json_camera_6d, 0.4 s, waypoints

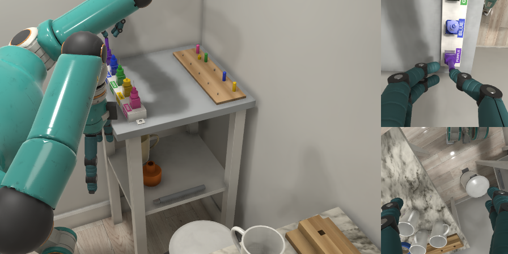R -182 63 915, -2 80 60, 0 -60 80, 126, tips 0 -75 146, 12 74 147, -12 74 147. L -273 -322 1571, -1 80 60, -92 23 -33, 14, tips 0 16 146, 12 -15 147, -12 -15 146. Base. Camera 847, 2 -80 -60
{"right": {"position": [-0.182, 0.063, 0.915], "rotation": [-1.000, -0.017, -0.008, 0.004, -0.604, 0.797], "gripper": 0.126, "thumb": [0.000, -0.075, 0.146], "index": [0.012, 0.074, 0.147], "middle": [-0.012, 0.074, 0.147]}, "left": {"position": [-0.273, -0.322, 1.571], "rotation": [0.403, 0.551, -0.731, -0.915, 0.231, -0.330], "gripper": 0.014, "thumb": [0.000, 0.016, 0.146], "index": [0.012, -0.015, 0.147], "middle": [-0.012, -0.015, 0.146]}, "base": [0.000, 0.000, 0.000]}

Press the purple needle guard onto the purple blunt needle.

{"right": {"position": [-0.182, 0.063, 0.915], "rotation": [-1.000, -0.017, -0.009, 0.003, -0.604, 0.797], "gripper": 0.126, "thumb": [0.000, -0.075, 0.146], "index": [0.012, 0.074, 0.147], "middle": [-0.012, 0.074, 0.147]}, "left": {"position": [-0.274, -0.315, 1.576], "rotation": [0.403, 0.551, -0.730, -0.915, 0.232, -0.330], "gripper": 0.014, "thumb": [0.000, 0.016, 0.146], "index": [0.012, -0.015, 0.147], "middle": [-0.012, -0.015, 0.146]}, "base": [0.000, 0.000, 0.000]}
